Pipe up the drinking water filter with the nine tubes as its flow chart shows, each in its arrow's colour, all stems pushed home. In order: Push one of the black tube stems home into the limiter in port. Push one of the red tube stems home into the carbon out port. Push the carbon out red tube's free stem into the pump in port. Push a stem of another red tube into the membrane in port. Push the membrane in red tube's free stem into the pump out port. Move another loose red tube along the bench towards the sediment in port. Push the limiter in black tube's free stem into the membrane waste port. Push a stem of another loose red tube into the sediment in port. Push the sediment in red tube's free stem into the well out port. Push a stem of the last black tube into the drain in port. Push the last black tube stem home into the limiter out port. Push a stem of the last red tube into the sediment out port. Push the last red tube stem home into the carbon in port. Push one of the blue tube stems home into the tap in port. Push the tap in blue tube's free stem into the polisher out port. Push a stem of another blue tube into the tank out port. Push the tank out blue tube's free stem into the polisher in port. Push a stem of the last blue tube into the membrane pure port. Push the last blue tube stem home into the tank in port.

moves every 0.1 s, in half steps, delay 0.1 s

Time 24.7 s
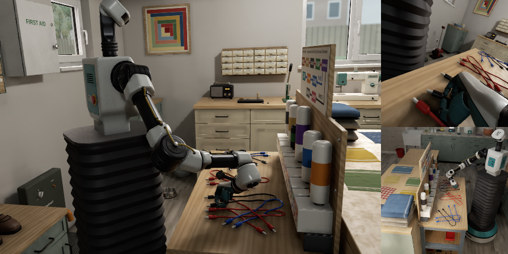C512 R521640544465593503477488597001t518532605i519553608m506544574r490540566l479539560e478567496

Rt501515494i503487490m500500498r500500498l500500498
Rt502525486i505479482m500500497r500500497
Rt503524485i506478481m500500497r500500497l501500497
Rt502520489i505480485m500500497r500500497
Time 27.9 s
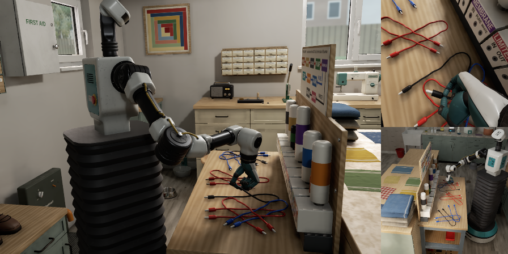C512 R539621540441580493571557542000t518536605i519552608m507545562r490543556l478542551e482559490

R523496507482544500500
R532496509477560499500
R532498509477562496500
R532498509478562495500
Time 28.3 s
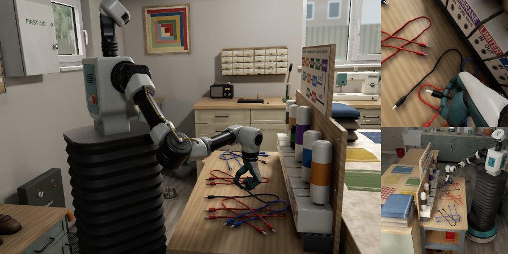C512 R543620541440580501579559514000t518536605i519552608m507545562r490543556l478542551e482564495

R532498512480562493500t501514493i503485489
R533496510481562489500t501512494i503486491
R534496513479562485500i503486490
R532496512479562482500
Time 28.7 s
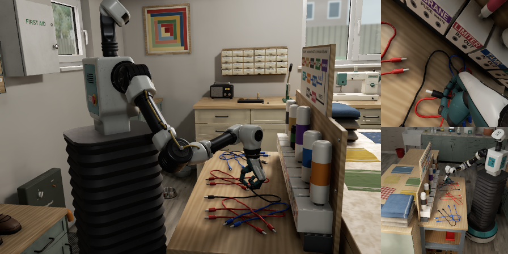C512 R550621544448584514580554474000t518536605i519552608m507545562r490543556l478542551e482572505

R532496514479560482500t501514493i503485489
R531496513480560480500
R531498513480560480500
R531498513481560479500
